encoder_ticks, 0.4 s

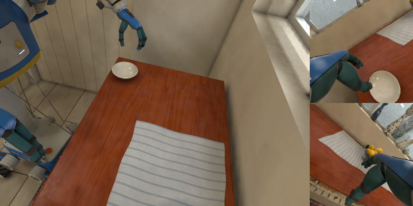R joints 37 80 0 122 78 -96 42, 479 -320 217, 0 0 -100, 100 0 0, 96, tips 15 -12 123, 21 106 124, 4 106 125. L joints 52 94 -37 130 76 -66 69, 497 248 146, 4 -22 -98, -99 -12 -1, 58, tips 15 -13 125, 21 -84 126, 4 -88 125. Torso joints 542. Base. Camera 764 -429 591, -11 67 -74, 94 30 13
2465,2962,2050,3441,2938,955,2524,96,15,-12,123,21,106,124,4,106,125,2639,3113,1627,3529,2916,1297,2833,58,15,-13,125,21,-84,126,4,-88,125,542,0,0,2048

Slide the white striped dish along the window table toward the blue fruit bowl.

2468,2961,2045,3439,2936,955,2523,96,15,-12,123,21,106,124,4,106,125,2447,3285,1586,3558,2874,1597,2876,67,15,-5,125,21,-88,126,4,-89,125,542,0,0,2048
